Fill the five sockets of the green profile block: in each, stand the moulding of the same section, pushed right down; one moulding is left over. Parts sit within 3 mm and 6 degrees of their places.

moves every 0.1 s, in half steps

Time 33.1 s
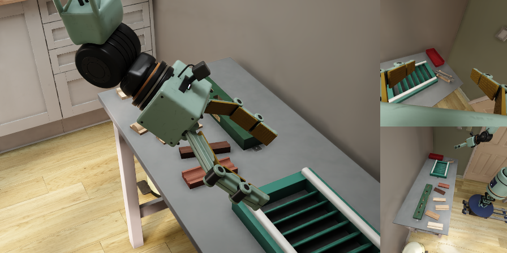C537 R529645414579557477478492403176e430484422

R500500500500500500460
R500500504502504499460
R498502510503508501460
R497506521506518499460
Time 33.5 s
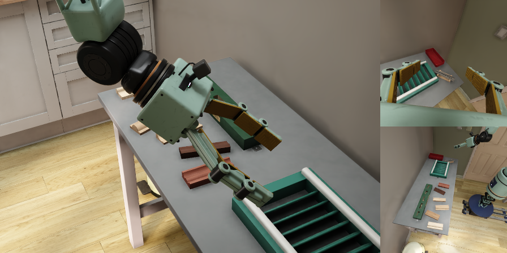C537 R529645415578557476475493403150e429484423

R495508534511530499460
R494512550513538498460
R491516561513540498460
R489520571515542499460
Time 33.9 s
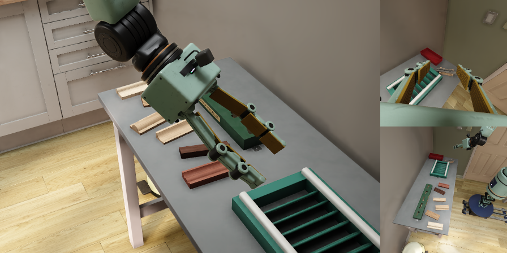C537 R528647425572559462452502412093e430487436

R487526581515544499469
R487530590517544498500
R486538599517546498500
R485542607519548497500
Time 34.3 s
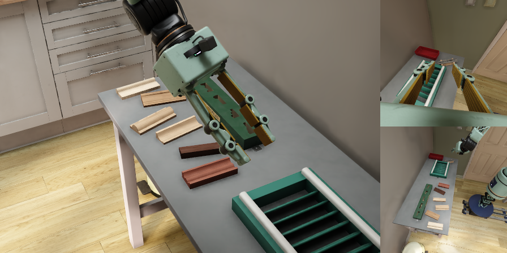C537 R525653443558563448426513434062e433495455

R483546612520548499500
R484550614520550499500
R484554614520550499500
R485558616521550496500
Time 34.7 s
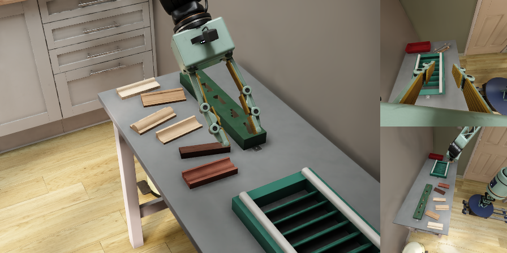C537 R521664468537570439408521468062e439509473

R486558613521548496500
R485560611521548498500
R485564611521548498500
R487564607521550498500
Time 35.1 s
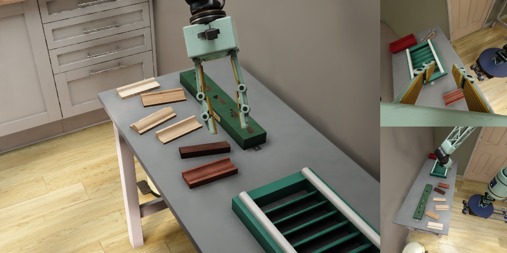C537 R517678496514578439404525511062e446525487

R488566605523550497500
R488568600523550497500
R488568596523550497500
R489568593523550497500
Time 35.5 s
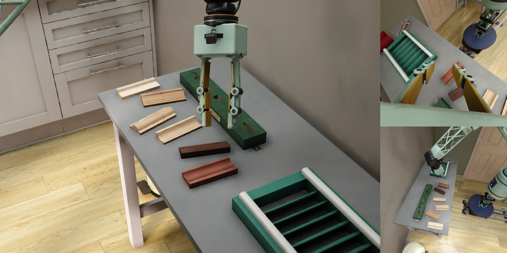C537 R513692518495586449415523548062e454541496

R492568585523550497500
R491568579523550497500
R493566571525550496500
R496564563525552496500
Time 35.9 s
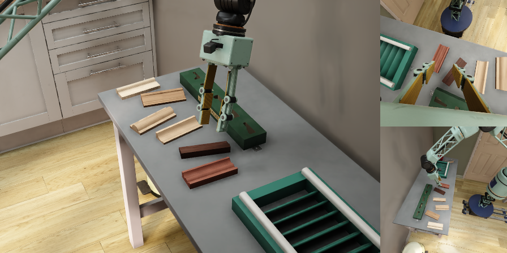C537 R511706535481592466439517578062e460554500

R499556550525552496500
R499550538525552496500
R499538525523548497500
R502528517521542496500
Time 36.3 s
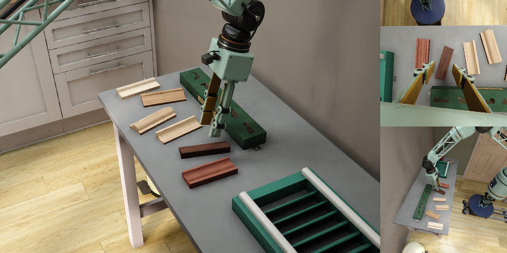C537 R510715543475596484467507594062e465557497

R502520508515530499500
R503512501511520499500
R504506498
R503500496
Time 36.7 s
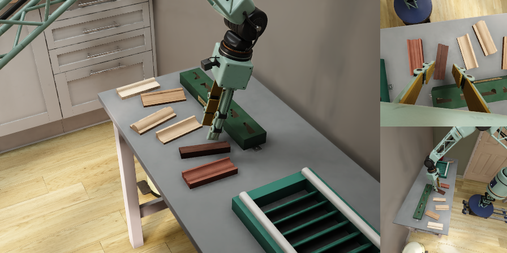C537 R510718545474597495482500598062e467555493

hold
hold
hold
R506514495
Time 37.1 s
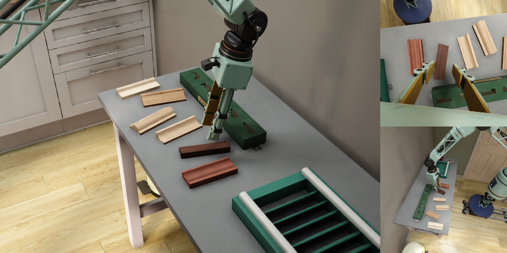C537 R510718545474597495482500598062e467555493

R511526490
R512536487
R508534489
R504532495
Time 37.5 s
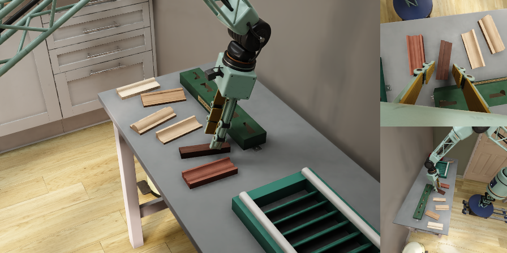C537 R512725543474596495482500598062e470560493

R502528499
R500526500
R500524500
R500518500
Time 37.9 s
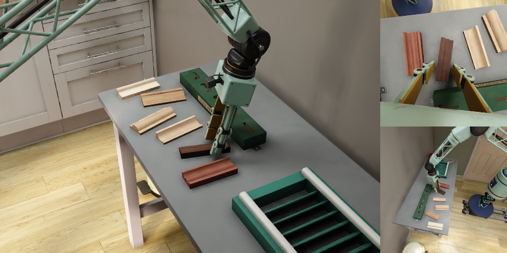C537 R512731542474596495482500598062e472564494

R500510500
R500504500
hold
R500500500500500500471
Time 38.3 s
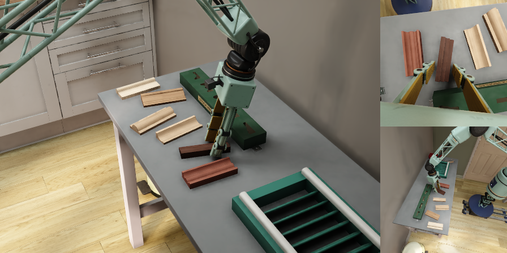C537 R512732542474597495482500598062e472565494

hold
hold
hold
hold
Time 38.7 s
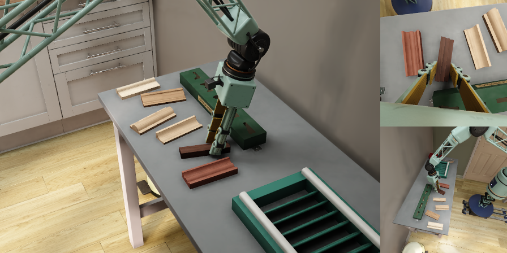C537 R512732542474597495482500598045e472565494

hold
hold
hold
R500496500502500499500
R501488502503500496500
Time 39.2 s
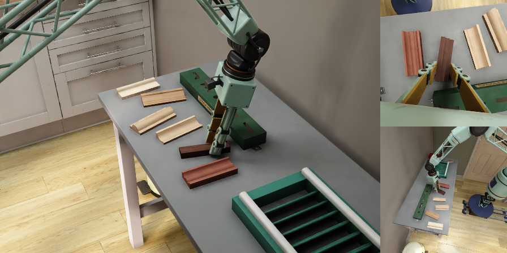C537 R512732542475597496482500598044e472564494

R501476502506502490500
R502466504512502485500
R502456508519500477500
R503446514523500470500
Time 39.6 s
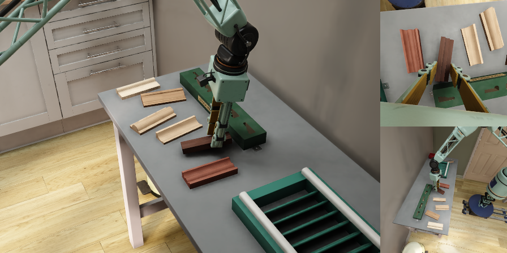C537 R513724544488599507482491598044e467551490

R503440523522500464500
R506436529523498461500
R507440535520496460500
R509444536519496459500
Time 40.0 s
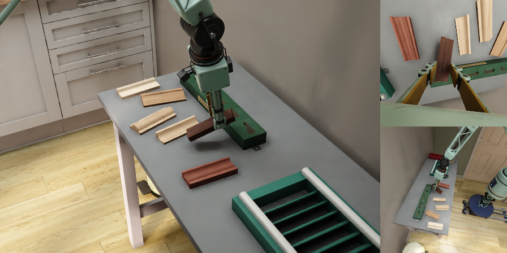C537 R514711550516596524476481595044e455533487

R508450543519496459500
R511454544517496458500
R514460545516496456500
R516466544515496454500
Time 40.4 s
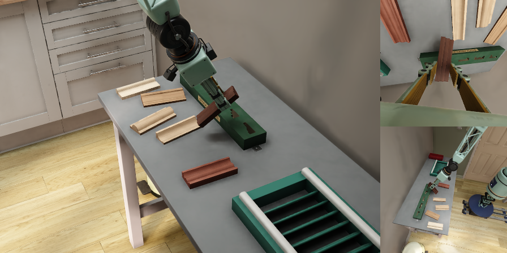C537 R517702559543583535467478592044e445526490

R514472545512496453500
R516480544510498454500
R518488540509500453500
R518494536509500451500
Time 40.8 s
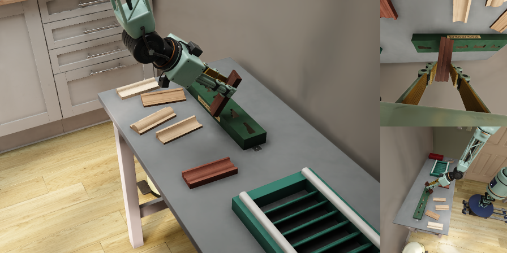C537 R520697568566562542459484590044e440532500

R517500529507500452500
R516506523507500452500
R513508516505502453500
R510510511503502458500
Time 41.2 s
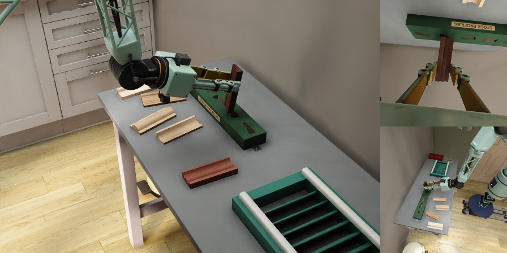C537 R523697572582537543455496589044e440548513

R506510508502502470500
R505510504503502480500
R502508504
R501508502
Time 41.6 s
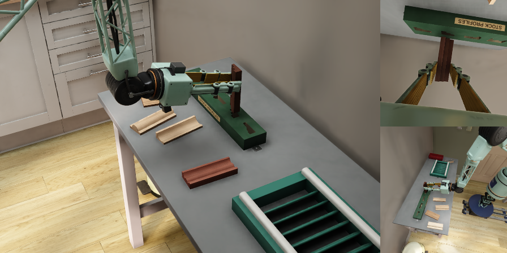C537 R524698572587526543456500590044e440560520

R500506500
R500504500500500500500
hold
hold
R500502500
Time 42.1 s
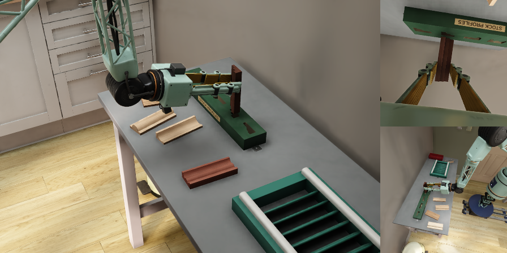C537 R524699572587526543456500590044e440561520

R500506500499498498500
R500510500
R500512500
R499514498
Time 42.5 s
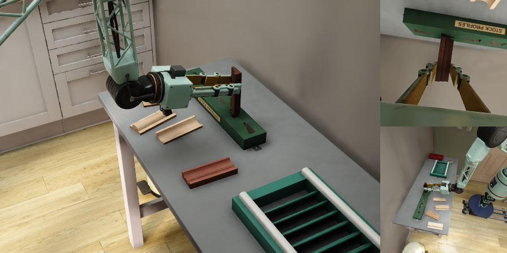C537 R524701572586525543455500589044e441563521

R500512500
R500510500
R500510500
R500512500
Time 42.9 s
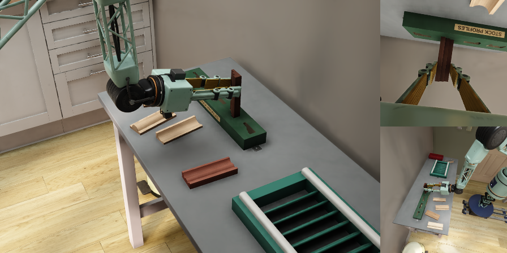C537 R524703572586525543455500589044e442565522

R500514500
R500514500
R500514500
R500514500
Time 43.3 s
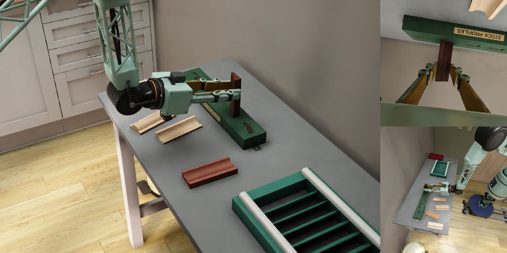C537 R524706572586525543455501589044e442567523

R500514500
R500514500
R500514500498500501500
R500514500
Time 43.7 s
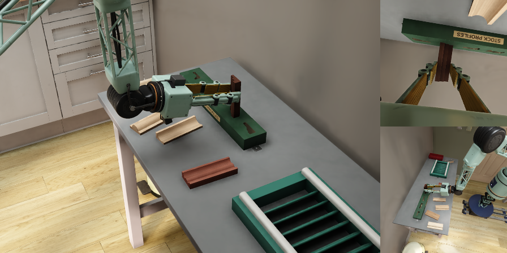C537 R524708572587525543455501589044e443570523

R500514500
R500514500
R500514500
R500516500
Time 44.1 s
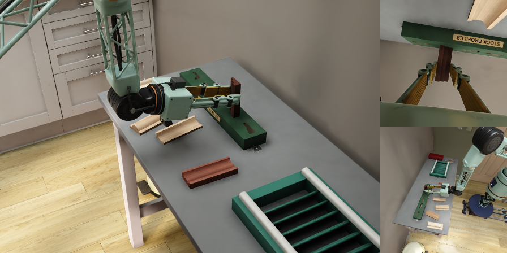C537 R524710572587525543455501589044e443572524

R500516500
hold
hold
R502508499
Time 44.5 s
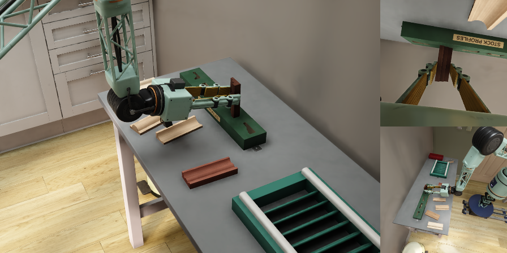C537 R524710572587524543455501589044e443573525

R502504499499500503512
R502502499
R500502500499500503500
R500498500
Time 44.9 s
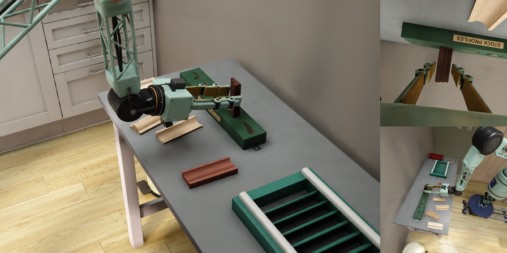C537 R524711572587525543455501589057e443572524

R497498499
R491498496
R480494488
R462488474497500504500
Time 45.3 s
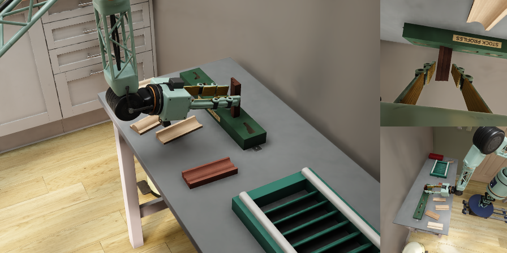C537 R522710571586526543455501589056e442571524

R448484459496500509516
R437482438492502515500
R436488418489502523500
R441496398486504530500
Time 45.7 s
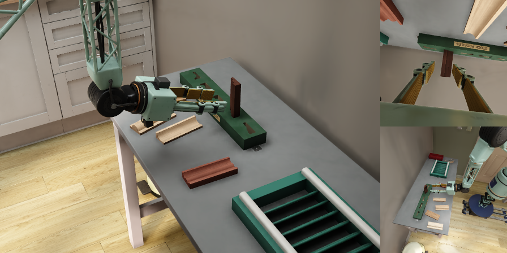C537 R509707559583536542455500589069e438558521

R452506383482504536500
R467518378482504539500
R479526376482504539500
R489536382482504539500
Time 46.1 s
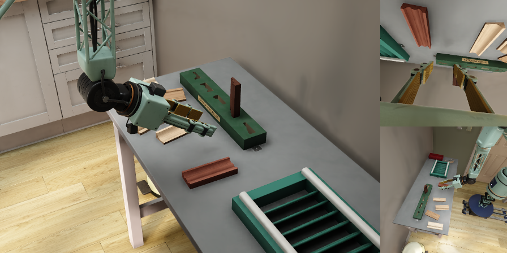C537 R501710534572560535457500590072e442541506

R493542394480502540500
R496542412480502540500
R498538434480504540500
R497534454483504538500
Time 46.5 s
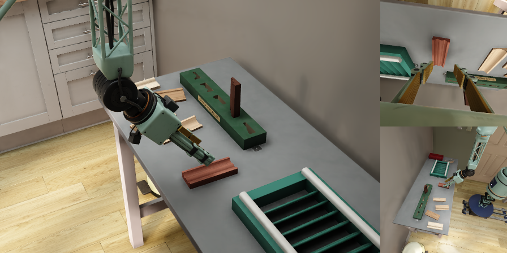C537 R500718515555580525458500591072e451533491

R497528468485502532500
R497518481488502524500
R498510492492502515500
R498504496
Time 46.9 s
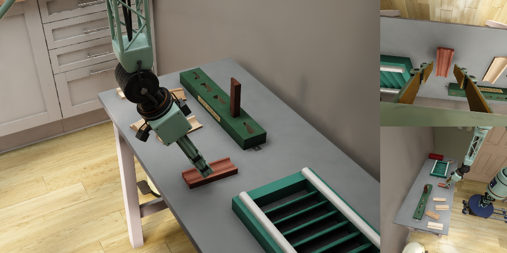C537 R499723511541589518459500591072e454530485

R499502498499500503500
hold
R500500500
hold
R501508502
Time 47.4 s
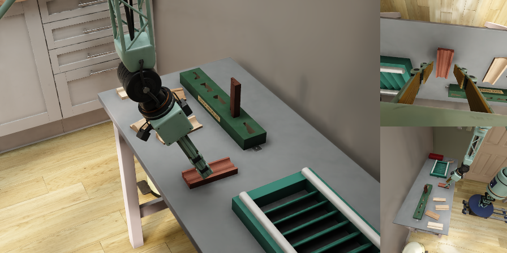C537 R499723510539590517460500591073e454530485

R501518502
R500526500
R499528498
R500526500
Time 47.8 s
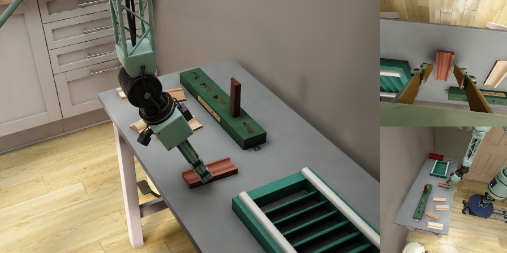C537 R499727510539590517460500591072e456534487

R500524500
R500518500
R500512500
hold
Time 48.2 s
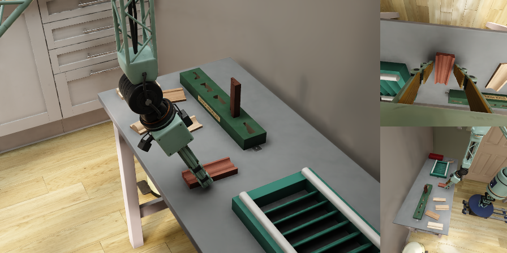C537 R499732511539590517460500591072e458538489

hold
R500500500499500503500
R500500500499500503471
hold
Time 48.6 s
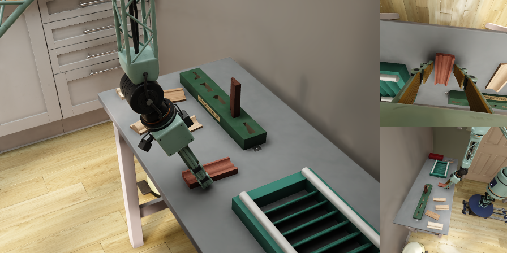C537 R499732510538591517460500591072e458538488

hold
hold
hold
hold
